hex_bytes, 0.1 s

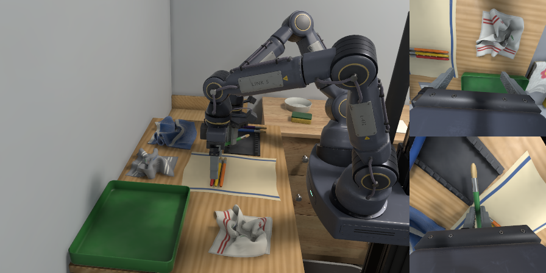R 114 641 1227, 0 100 0, 64 0 -77, 12. L 44 532 882, 0 100 0, -12 0 -99, 110. Base. Camera 706, 1 46 89, 100 -2 0

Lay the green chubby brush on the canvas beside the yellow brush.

77483080380D7FF733EB5800800800800800800000800800800
